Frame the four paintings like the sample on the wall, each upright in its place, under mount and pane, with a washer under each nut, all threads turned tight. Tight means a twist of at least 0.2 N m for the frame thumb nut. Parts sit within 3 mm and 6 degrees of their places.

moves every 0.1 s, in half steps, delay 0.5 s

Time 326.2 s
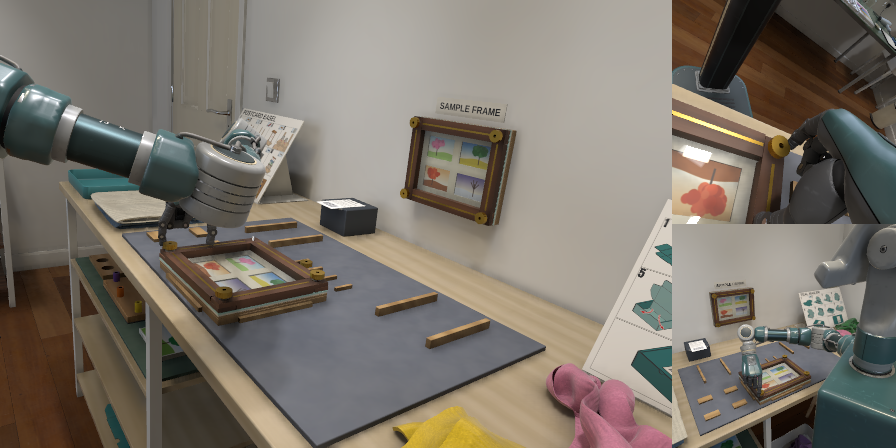C516 R434581482500600500408500462049t515503624i513591625m506544574r490540566l479539560e464536416

R511500495
Ri503500500
Ri502502500
Ri503503500
hold
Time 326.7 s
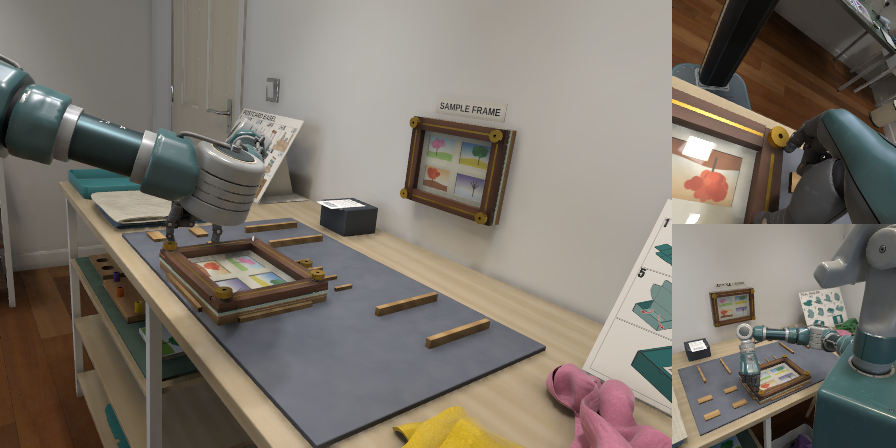C516 R436581483500600501407500462047t515503624i514586626m506544574r490540566l479539560e464536417

R502498499t500503496i501498490
R505498506t500509489i501493482
R505486511t500511483i501492484
R504472514t501510486i501492492e500482518
R513464514500512500500t501510492i501490498
R530470512500534500500t501510498i501490500
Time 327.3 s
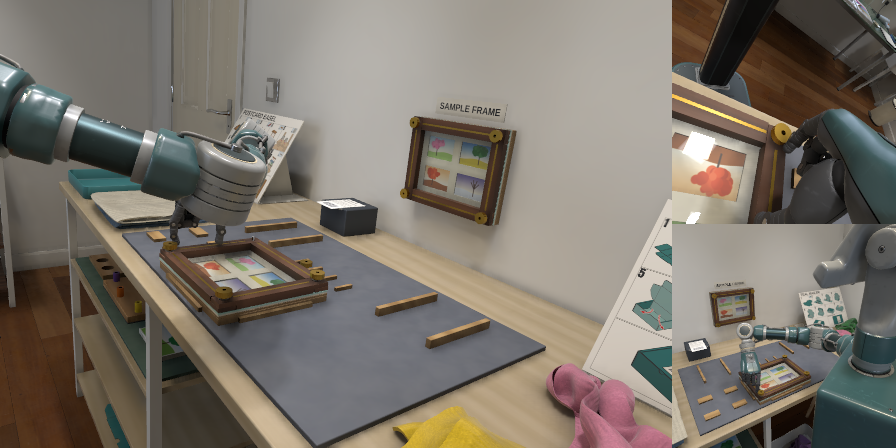C516 R438581484500600501407500463046t515503624i515585625m506544574r490540566l479539560e464535417

R544482513500552500500t501510499i501495500
R551494514500560500500t500502500i500499500
R552500515500562500500t500502498i501494497m500500499r500500499l500501498
R552500517500564500500t500497500i500498500m500500501r500500501l500501500
R550500516500564500500t500503500m500500501r500500501
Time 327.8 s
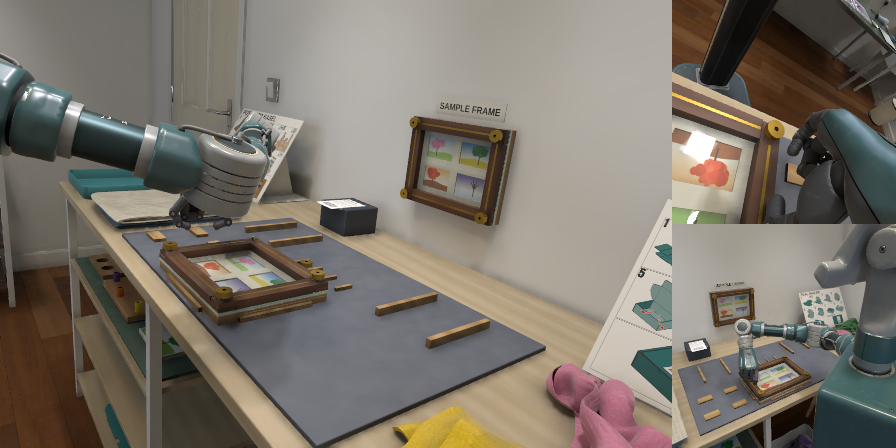C516 R440577486500600500406500465025t517518607i517572608m506544574r490540566l479539560e464533419

R552502515500562500500t501507498i501494498m500500499r500500499l501500500e509494467
R552502515502562499500t501515494i502486493m500500497r500500497l500500497e509492467
R551500518502562499500t500501500i500500501m499500500r501500500l500499500e507494472
R550500516500562500500t500495503i499508504m500500502r500500501e504496471
R552500515500562500500i498510504m500500502l500500502e504496471
